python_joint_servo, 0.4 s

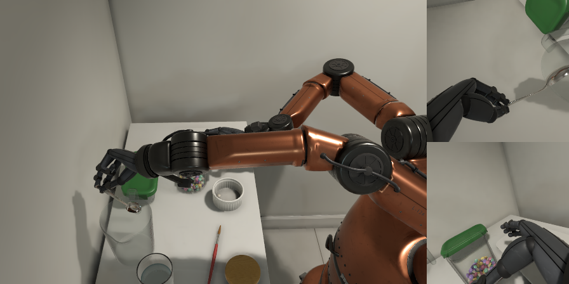R joints 77 72 76 129 10 -56 -18, 553 -255 104, 76 52 -38, 57 -82 1, 81, tips 13 -19 99, 18 98 99, 3 99 101, -10 99 97. L joints -36 66 -58 46 -118 -23 87, 775 20 272, 71 37 -60, -54 83 -13, 0, tips 14 -33 104, 22 -40 104, 6 -44 105, -8 -36 47. Torso joints 24. Camera 561 525 851, -2 -74 -68, -100 3 0
right.servo_j([1.336, 1.251, 1.334, 2.248, 0.173, -0.982, -0.317])
right.gripper.move(0.081)
right.move_thumb(0.013, -0.019, 0.099)
right.move_index(0.018, 0.098, 0.099)
right.move_middle(0.003, 0.099, 0.101)
right.move_ring(-0.010, 0.099, 0.097)
left.servo_j([-0.636, 1.156, -1.009, 0.798, -2.064, -0.405, 1.510])
left.gripper.move(0.000)
left.move_thumb(0.014, -0.033, 0.104)
left.move_index(0.022, -0.040, 0.104)
left.move_middle(0.006, -0.044, 0.105)
left.move_ring(-0.008, -0.036, 0.047)
torso.move(0.024)

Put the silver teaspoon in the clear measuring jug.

right.servo_j([1.341, 1.252, 1.337, 2.253, 0.181, -0.975, -0.313])
right.move_thumb(0.013, -0.020, 0.099)
right.move_index(0.018, 0.098, 0.098)
right.move_middle(0.003, 0.099, 0.100)
left.servo_j([-0.638, 1.172, -1.021, 0.804, -2.063, -0.389, 1.539])
left.move_thumb(0.017, -0.051, 0.096)
left.move_index(0.017, -0.031, 0.100)
left.move_middle(0.005, -0.037, 0.102)
